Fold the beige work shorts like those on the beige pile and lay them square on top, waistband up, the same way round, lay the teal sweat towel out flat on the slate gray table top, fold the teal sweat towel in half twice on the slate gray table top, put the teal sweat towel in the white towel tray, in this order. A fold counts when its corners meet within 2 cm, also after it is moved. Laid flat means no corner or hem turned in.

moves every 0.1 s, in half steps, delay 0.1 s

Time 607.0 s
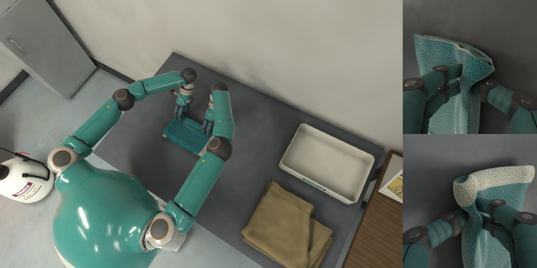C567 R483784376472586458454450427004t500492643i512512646m488514646e497717328 L451784396473586458548550572004t500507643i512486646m488486647e399725390

R511502505502502496500t500476502i500519501m500518500 L499500508t500525503i500483500m500483500
R507500507504500498500t500477502i500518501m500517501 L503500506502500498500t500523502i500484501m500484501
R503500510504500498500t500491500i500508500m500507500 L505500505504500498500t500509500i500493500m500493500
R503500510504500498500t500498500i500502500 L505498505504500498500t500502500i500498500
R505500511505500495500t500502500i500499500m500499500 L505498505506500497500t500498500i500501500m500501500
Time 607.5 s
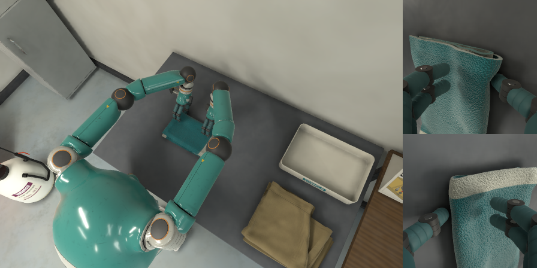C567 R484784378474588460452452426049t500466645i512532647m488532646e497717328 L451783398474588460548547574049t500534645i512469646m488469647e398724390

R508500513509500495500t500502500 L505498505507500495500t500498500
R508498515511500493500i500499500 L505498507507500495500
R510498517511500493500e502482498 L505498509507500495500
R510500517511500493500 L507498509507500495500
R510500517511502493500 L505498509507500495500
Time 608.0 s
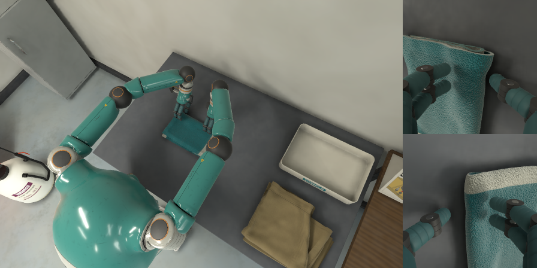C567 R487784382480593468450462422046t500468645i512531647m488531646e497714328 L453783401478592466550540577046t500532645i512470646m488469647e397722391

R510500515511500493500 L505498507507500495500
R510498513511500493500 L503498508507500495500
R507498511511500493500 L503498506507500495500
R507498505511500493500 L502496502507500495500
R504494500509500495500 L498492500509500495500
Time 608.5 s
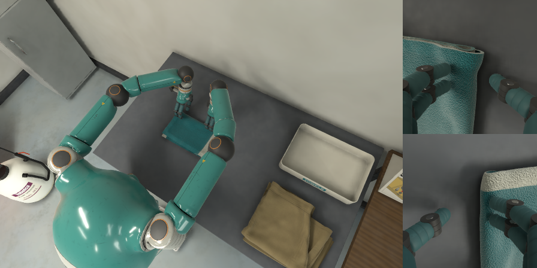C567 R489784386486597478447474419046t500468645i512531647m488531646e499711326 L454782402482595473552532579046t500532645i512470646m488469647e394720393

R504486496507500495500 L496486498509500493500
R501474492507500495500 L492480497509500493500
R503466488507500495500 L490474497509500493500
R502466486507500495500 L487472495511500493500
R500468484507500495500e517462474 L485474494509500495500
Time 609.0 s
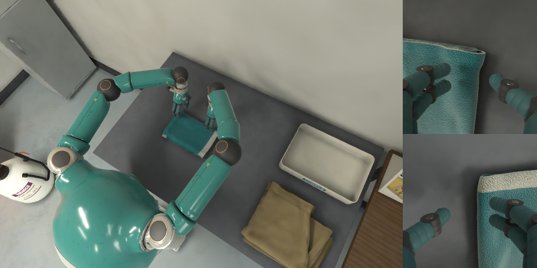C567 R490778384491599486446483417046t500468645i512531647m488531646e504704321 L452777402489598482553521582046t500532645i512470646m488469647e386716397

R500472480506500497500e517462472 L483476492507500495500
R499474472506500497500 L479478490507500495500
R496476464505500495500 L474476487507500495500
R493478457505500495500 L470478481507500495500
R490478451506500497500 L467478480507500495500
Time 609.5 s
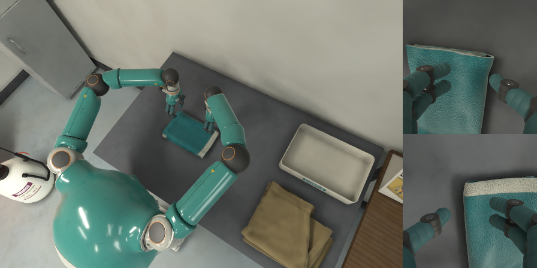C567 R489770375496600493446492416046t500468645i512531647m488531646e511693310 L445770399494599491554511583046t500532645i512470646m488469647e373709401

R490480451506500497500 L467480480507500495500
R490482451506500497500 L469482479507500495500
R491484455505500495500e513470458 L472484481505500495500
R494486464505500495500 L476486485506500497500
R495490474504500498500 L481488488508500497500
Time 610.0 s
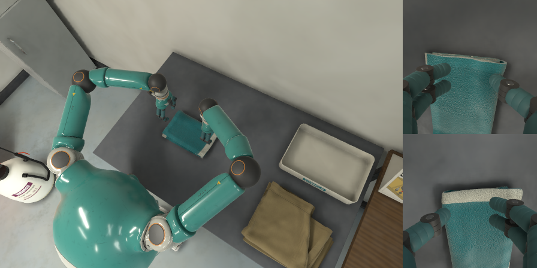C567 R487765363500600499446499416046t500468645i512531647m488531646e516685298 L437765394499600498555502584046t500532645i512470646m488469647e363705402

R498496484502500500500
hold
hold
hold
L494504499495500491500t500504500i500495500m500496500
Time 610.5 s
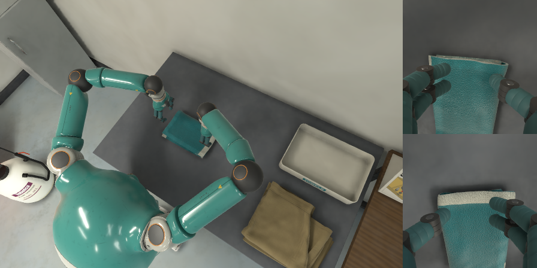C567 R487765361500600500446500416046t500468645i512531647m488531646e517685296 L436765393500600500555500584046t500532645i512470646m488469647e362704402

L488508497490500483500t500512500i500487500m500488500
L482512500488500481500i500488500m500488500e442508503
L480514498488500481500
L477516497488500481500
L475522497486500482500
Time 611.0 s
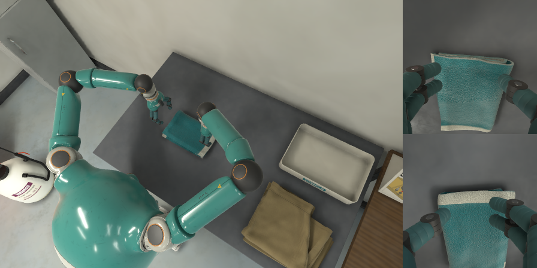C567 R487765361500600500446500416046t500468645i512531647m488531646e517684296 L432768392516598489555500584069t500543645i512458646m488458647e347707403

L475518497488500479500
L473518495488500479500
L473520495488500481500
L473522495488500481500
L473522497488500481500
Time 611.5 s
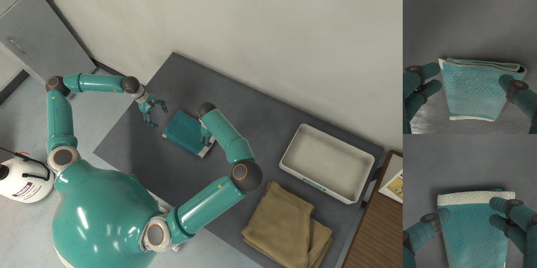C567 R487765361500600500446500416046t500468645i512531647m488531646e517684296 L425773391534591478555500584069t500544645i512457646m488458647e330712400

L473520497488500481500
L475520497488500481500
L477520495486500482500
L479518496486500482500
L482514498488500479500
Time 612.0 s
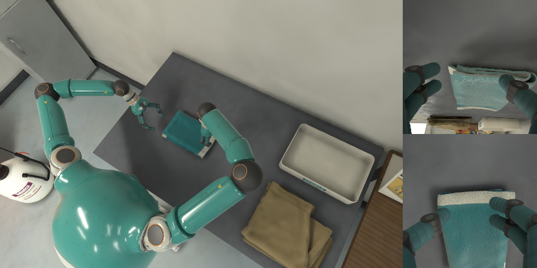C567 R487765361500600500446500416046t500468645i512531647m488531646e517684296 L419779390550580467555500584069t500544645i512457646m488457647e318716396

L484512498488500479500
L488510497488500483500
L494506499493500489500
hold
hold
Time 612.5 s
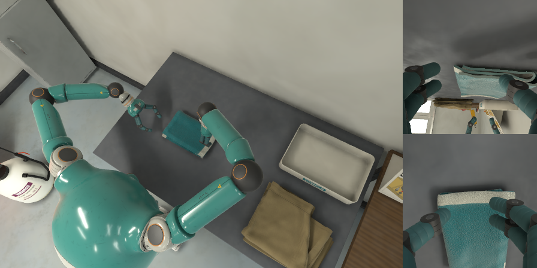C567 R487765361500600500446500416046t500468645i512531647m488531646e517684296 L417780389560570461555500584069t500544645i512457646m488457647e312718393

hold
B497500500
B489500500
B479499500
B468499499
B457499499
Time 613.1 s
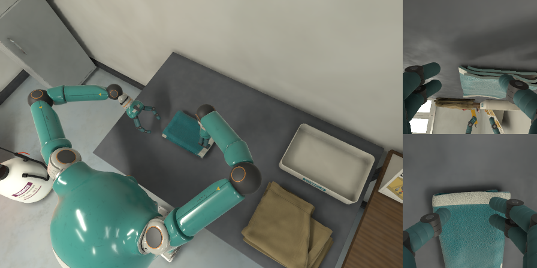C567 R484765356500600500446499416046t500468645i512531647m488531646e513684289 L414781384559570461555500584069t500544645i512457646m488457647e308718386

B449499499
B443498499
B438498499
B435498499
B435499499
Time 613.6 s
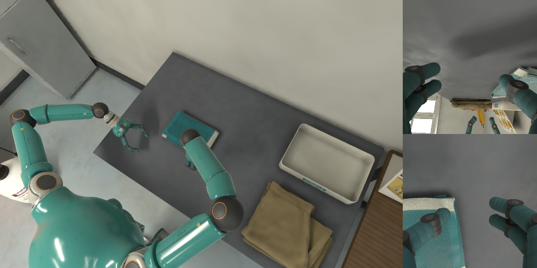C567 R470765332500600500445500416046t500468645i512531647m488531646e500684267 L401780361559570461555500583069t500544645i512457646m488457647e296718365

B436499499
R500500502 B439498499
B444498499
B451499499
B459499499
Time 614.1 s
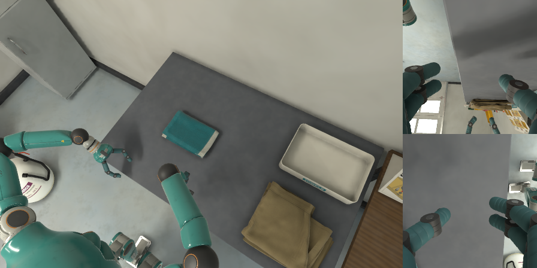C567 R451765299500600500445500417046t500468645i512531647m488531646e480684232 L382780328559571461555500583069t500544645i512457646m488457647e276718331

B468499500
B479499500
B490500500
hold
hold
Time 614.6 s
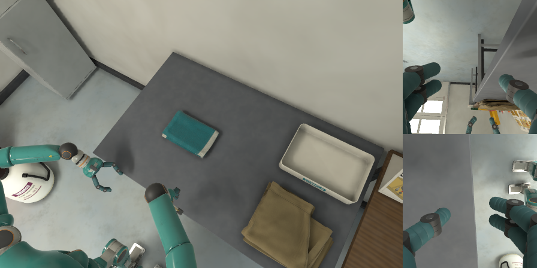C567 R445765288500600500445500417046t500468645i512531647m488531646e474684224 L375780317559571461555500583069t500544645i512457646m488457647e270718322

hold
hold
R503502508505500495500t500501500i500498500m500499500 L509496505508496503500t500498500i500502500m500502500
R508506519511500493500t500503500m500498500 L518494514517494508500t500490500i500510500m500510500
R511508525513500492500t500509498i500493498m500493499 L525492521519492510500t500488500i500512500m500512500
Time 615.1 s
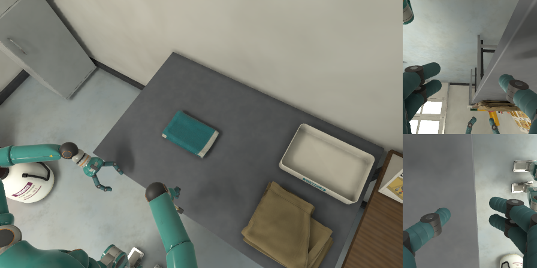C567 R445765290501600502445502417045t500468645i512531647m488531646e474684224 L376780319559572463554498584069t500544645i512458646m488458647e271718323

R515510528513500492500t500503500i500497500m500498500 L529490525519492508500t500488500i500512500m500512500
R516512534513500490500t500508498i500492499m500493499 L533488528519492508500t500496500i500503500m500503500
R517512538513500490500t500497501i500502501m500501501 L536488532519492508500t500486497i500511498m500511498
R519514540513498492500e492504517 L540488534519492508500t500497499i500502499m500503499
R519514540513498492500 L540488536519490510500t500487497i500510498m500510498
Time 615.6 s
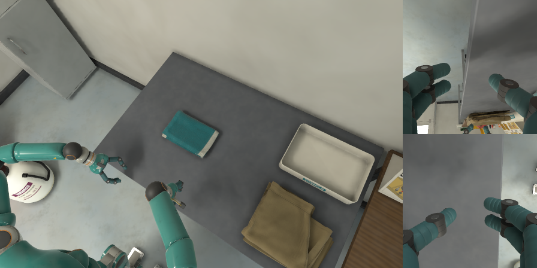C567 R450768300510598515446518418034t500474644i512525646m488526646e473686227 L385777327554582483548486586038t500527645i512472646m488472646e281715327

R519512540513500490500 L540490536521490510500t500504501i500498501m500498501
R521514540513500490500m500501500 L540492534521492508500
R519514538513500492500 L540492534519492508500t500507502
R516514534513500492500 L538494532519492508500
R516512534511500493500 L538498530519494508500e552494510
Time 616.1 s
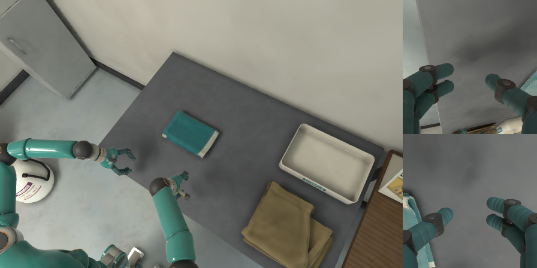C567 R455771310516595525448530420039t500471645i512528647m488528647e472688231 L395775336549587501543475587038t500528645i512473646m488473647e292715331

R516512532511500493500 L538502530519496506500e551496508
R518512532511500493500 L538504532519498504500e549500506
R520512534511500493500 L540504534519498504500
R520516532509500493500e492508515 L540506534519496506500
R520514532509500493500 L540506534521496506500
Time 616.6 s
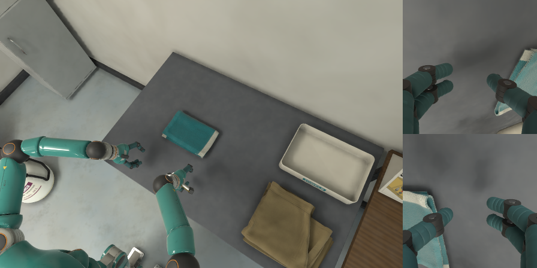C567 R460775320523590536451543424040t500471645i512528647m488528647e470692236 L407776346543588520542461582040t500529646i512472646m488472647e309715333

R520512532511500493500 L540506532521498504500
R520516530511500495500 L540508530519498504500
R519514528509500495500 L538506530519498504500
R519512526509500493500 L535508528519498506500
R515510522511500493500 L531506525519496506500
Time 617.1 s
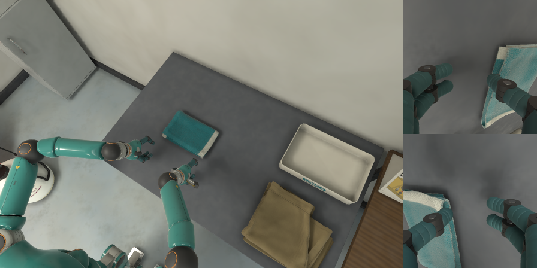C567 R465779328528586543453551428040t500471645i512528647m488528647e469696239 L417777354539585535542450576040t500529646i512472646m488472647e319716333

R514510518511500493500 L527504521519496504500
R512508517509500493500 L522504518519498504500
R508506513509500495500 L518506512519498504500
L511502507
L502500502
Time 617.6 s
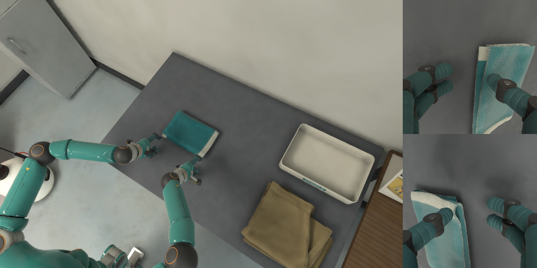C567 R469781334533579551457561434040t500471645i512528647m488528647e469699241 L424779360534579551543439566040t500529646i512472646m488472647e330718331

hold
L498502500500500502500
hold
hold
R505504507
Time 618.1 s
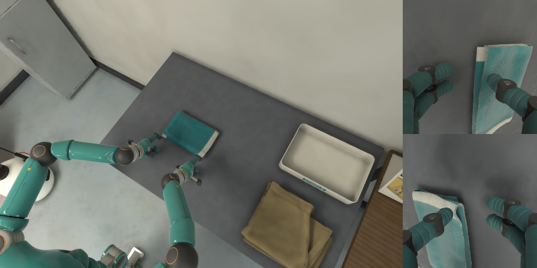C567 R469781334533579552457561434040t500471645i512528647m488528647e469699241 L424779360533579552543439566040t500529646i512472646m488472647e331718331

R512510515
R514514520
R517514524
R517512524
R517508522
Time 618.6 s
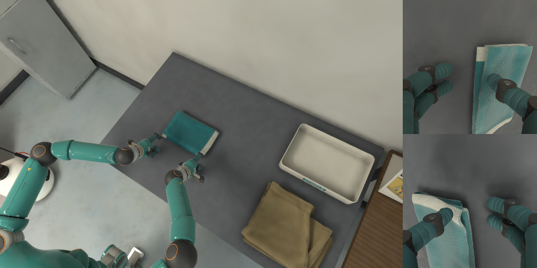C567 R472784338533579551457561434040t500471645i512528647m488528647e467703243 L424779360533579552543439566040t500529646i512472646m488472647e331718331

R514504520e487506514
R512502517e489504511
R510498517
R512500517
R512498517
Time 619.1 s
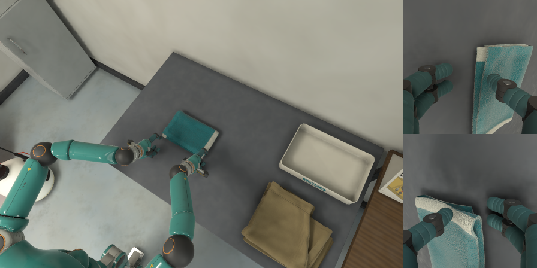C567 R476785343533579551457561434040t500471645i512528647m488528647e465706247 L424779360533579552543439566040t500529646i512472646m488472647e331718331

R508500513
R505500511
R505500509
R505498507
R501494506
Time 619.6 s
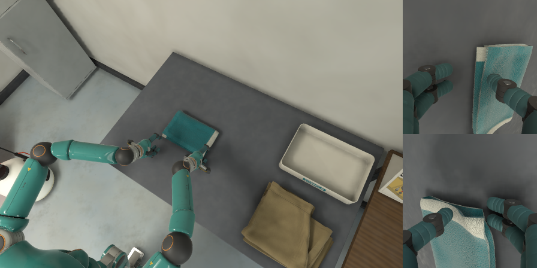C567 R478785347533579552457561434040t500471645i512528647m488528647e463708249 L424779360533579552543439566040t500529646i512472646m488472647e331718331

R500490504
R498486504
R498488504
R498490502
hold
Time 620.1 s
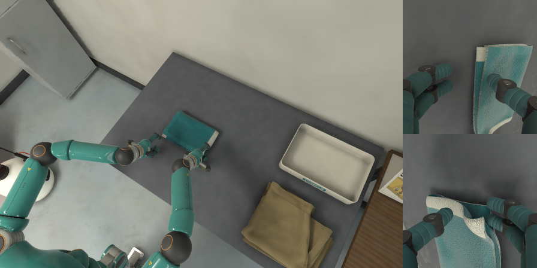C567 R478782348533579552457561434040t500471645i512528647m488528647e463707249 L424779360533579552543439566040t500529646i512472646m488472647e331718331

hold
hold
R498500502
R495500505
R489500507
R487500510
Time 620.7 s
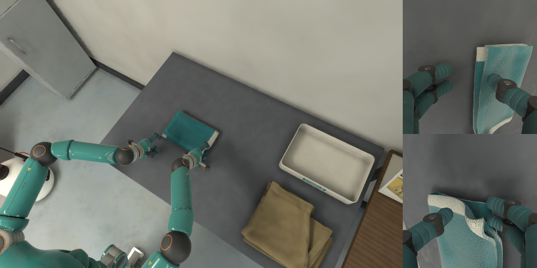C567 R477781349533579552457561434040t500471645i512528647m488528647e462708250 L424779360533579552543439566040t500529646i512472646m488472647e331718331

R489500509
R491500509
R491500509
R493500511
R496500515
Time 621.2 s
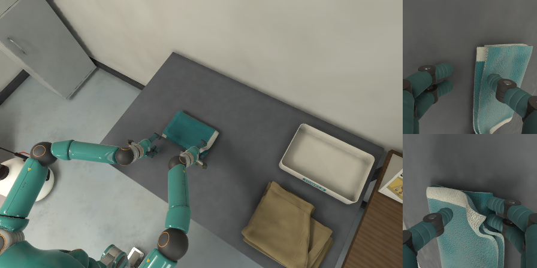C567 R475781351533579552457561434040t500471645i512528647m488528647e460708251 L424779360533579552543439566040t500529646i512472646m488472647e331718331

R496502517
R498502514
R499500510
hold
hold
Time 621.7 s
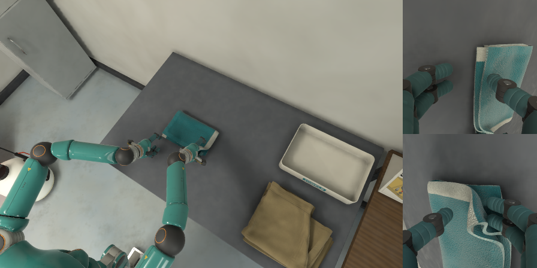C567 R474782355533579551457561434040t500471645i512528647m488528647e457711254 L424779360533579552543439566040t500529646i512472646m488472647e331718331

hold
hold
hold
R500498502
hold
R500500502
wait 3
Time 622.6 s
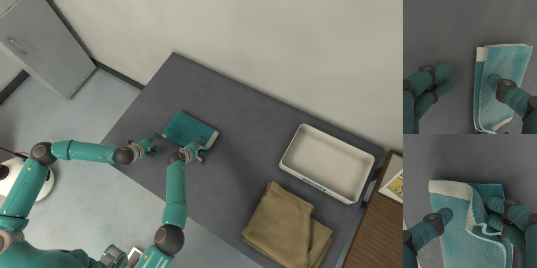C567 R474781355533579552457561434040t500471645i512528647m488528647e457711254 L424779360533579552543439566040t500529646i512472646m488472647e331718331

R500502498t500503500i500496500m500496500
Rt500505500i500495500m500494500
R498502498i500495500
R498502496t500505500i500495500m500494500
R497502494t500505500i500495500m500494500
R498502496i500495500m500494500
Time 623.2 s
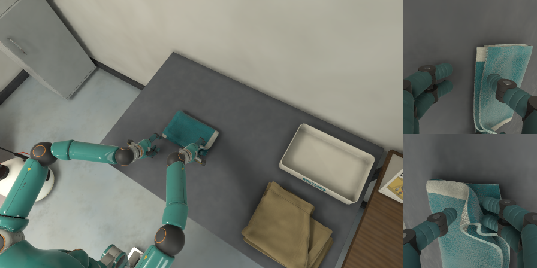C567 R473782354533579552457561434026t500478645i512521647m488521647e457711254 L424779360533579552543439566040t500529646i512472646m488472647e331718331

R496502496t500504500i500495500m500494500
R496504496t500504500i500495500m500494500
R498502496t500504500i500495500m500494500
R498502496t500504500i500495500m500494500
R498502496t500504500i500495500m500494500
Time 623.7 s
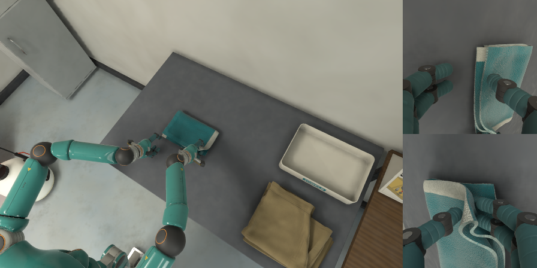C567 R472782354533579552457561434014t500483645i512515647m488513647e458710253 L424779360533579552543439566040t500529646i512472646m488472647e331718331

Rt500504500i500495500m500494500
Rt500504501i500495500m500494500
Rt500505500i500494499m500494499
Rt500505500i500494500m500493499
Rt500507499i500494500m500493499
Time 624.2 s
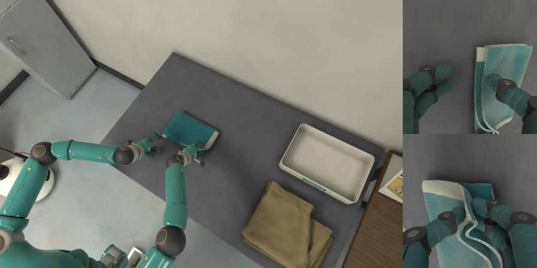C567 R472783353533579552457561434003t500487646i512508647m488507648e458710253 L424779360533579552543439566040t500529646i512472646m488472647e331718331

Rt500502499i500494500
Ri500492499m500496499
Rt500511496i500492497m500491496
Rt500523489i500485491m500483491
Rt500533481i500477486m500475485
Rt500535479i500475485m500473484
hold
Rt500533479
hold
R500492502
R502484502
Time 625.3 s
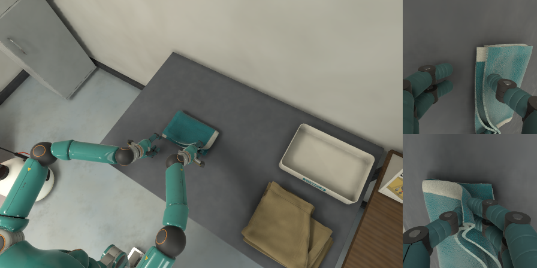C567 R472782353533579552457561434000t500489646i512504647m488504647e458710253 L424779360533579552543439566040t500529646i512472646m488472647e331718331

R504478502e496482500
R502474502e498482498
R502470504e498484500
R504472504e500488498
R505470505
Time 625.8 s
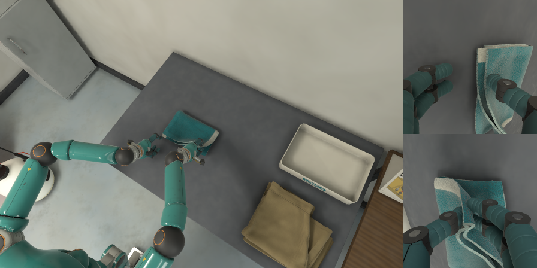C567 R473776354533579552457561434000t500489646i512504647m488504648e458707253 L424779360533579552543439566040t500529646i512472646m488472647e331718331

R502472504
R502478502 L500500500
R502482502
hold
hold
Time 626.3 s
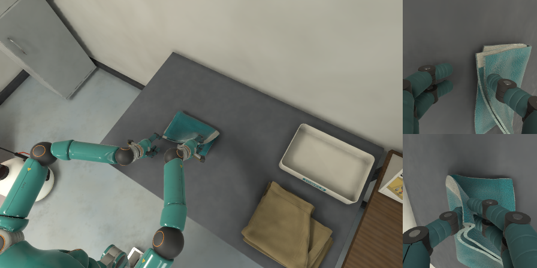C567 R474770355533579552457561434000t500489646i512504647m488504648e458704252 L424779360533579552543439566040t500529646i512472646m488472647e331718331

hold
hold
R500500500
hold
R500502500
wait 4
R500498500 L508502499497500494500
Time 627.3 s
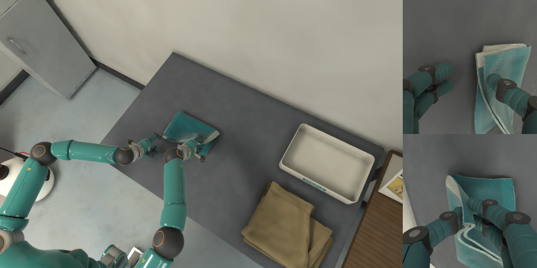C567 R474770355533579552457561434000t500489646i512504647m488504648e457704252 L424778360533579552543439566040t500529646i512472646m488472647e331718331

L518506500495500491500
R500496502 L526508499493500489500
R502496502 L532508498493500489500
R500496502 L536508500495500489500
R500496500 L536508500495500489500
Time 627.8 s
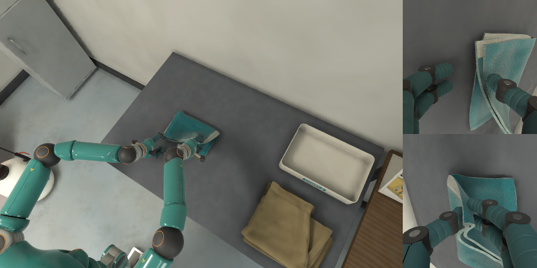C567 R474769355533579552457561434000t500489646i512504647m488504648e457704253 L431780360540578547538439570040t500529646i512472646m488472647e332721330

R500496502 L536508502493500489500e521508493
R502496502 L535508504493500489500
L531504506493500489500
R502498500 L523504509495500491500
R502496502 L520502514497500494500
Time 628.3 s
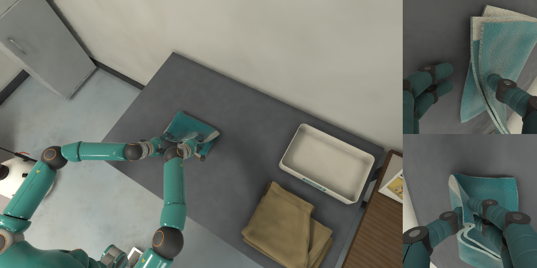C567 R474768355533579552457561434000t500489646i512504647m488504648e457704253 L440782361548577542531440574040t500529646i512472646m488472647e338724328

L518500516
R500498502 L518500520
L521500524
R500498502 L517500526
L515498522
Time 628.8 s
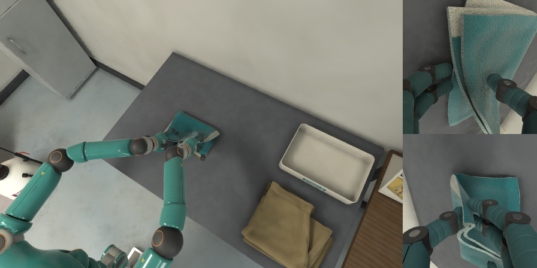C567 R474768356533579552457561434000t500489646i512504647m488504648e457704253 L445782366549577542530440574040t500529646i512472646m488472647e343726326

L512498521
R502498500 L510500517
R502500500 L506500513502500502500
R500502500 L499498512503500506500
R498504500 L493498513505500507500
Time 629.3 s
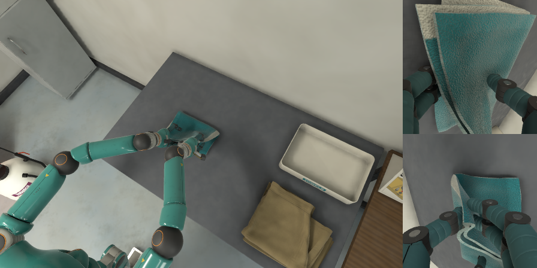C567 R475768356533579552457561434000t500489646i512504647m488504648e457704253 L448782371548577542531440574040t500529646i512472646m488472647e348727324

R498504498 L489498511505500507500
R500506498 L485498512505500507500
R500506498 L484496514505500507500
R500506498 L485496514505500509500
R500504500 L485496512505500509500
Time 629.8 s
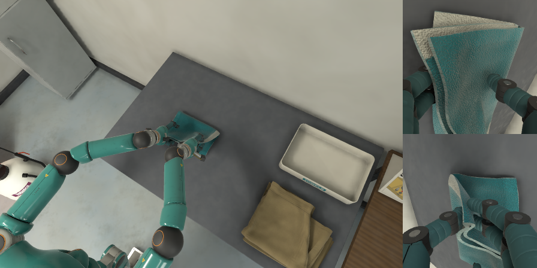C567 R474769356533579552457561434000t500489646i512504647m488504648e457705253 L444781375542578546536439571040t500529646i512472646m488472647e349725323

R500504500 L489496507505500507500
L491498507505500507500
R500502500
hold
L500500500
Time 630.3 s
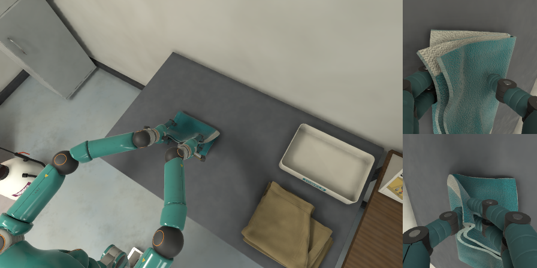C567 R474770355533579552457561434000t500489646i512504647m488504648e457705253 L442781377538579549539439569040t500529646i512472646m488472647e349724323

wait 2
L500502500496500504500t500497500i500503500m500504500
L498504502493500507500t500495500i500505500m500505500
L498504502493500509500t500495500m500505500
L498506504491502509500t500495500i500505500m500505500
L498506502491502509500t500495500i500505500m500505500
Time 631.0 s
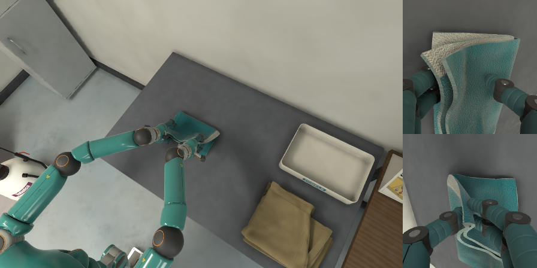C567 R474770356533579552457561434000t500489646i512504647m488504648e457705253 L441781377534582546542443571032t500525645i512476646m488476647e352724322

L498504502493500509500t500495500m500505500
L498504498497500506500t500495500i500505500m500505500
Lt500495500i500505500m500505500
L496504496500500502500t500495500m500505500
L495504495t500495500i500505500m500505500
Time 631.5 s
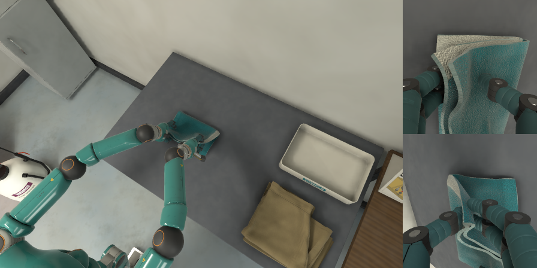C567 R474770356533579552457561434000t500489646i512504647m488504648e457705253 L441783377529586541546450573019t500518645i512482646m488483647e358725318

L495502495502500502500t500495500i500505500m500505500
L495502495502500502500t500495500i500505500m500505500
L497502494500500502500t500495500i500505500m500505500
L500500496500500502500t500495500i500505500m500506500
L500500498t500494500i500505500m500506500
